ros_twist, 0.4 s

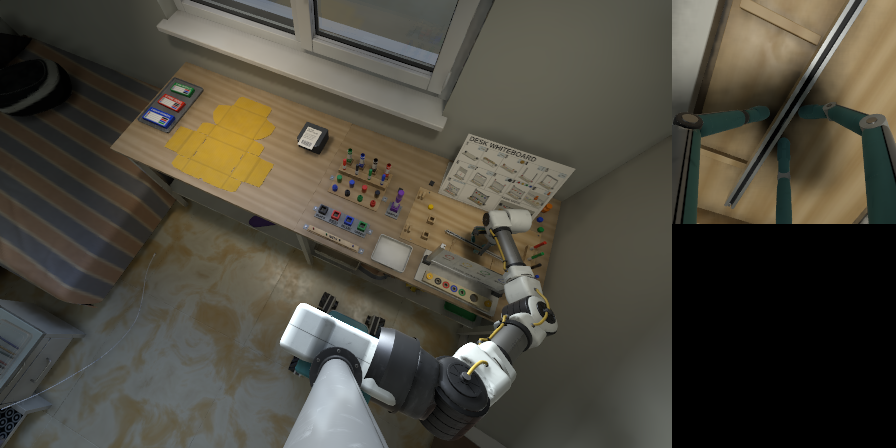R 623 -377 24, 0 0 -100, 99 -11 0, 38, tips 0 -25 200, 22 13 200, -22 12 200. Base. Camera 28 14 1254, 33 16 -93, 42 -91 -1

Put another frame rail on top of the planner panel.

twist: {linear: {x: 0.000, y: 0.000, z: 0.000}, angular: {x: 0.00, y: 0.00, z: 0.00}}
gripper: {position: 0.002}
thumb: {thumb_x: 0.000, thumb_y: 0.038, thumb_z: -0.001}
index: {index_x: -0.034, index_y: -0.021, index_z: -0.001}
middle: {middle_x: 0.034, middle_y: -0.018, middle_z: -0.001}
cmd_vel: {linear: {x: 0.000, y: 0.000}, angular: {z: 0.000}}
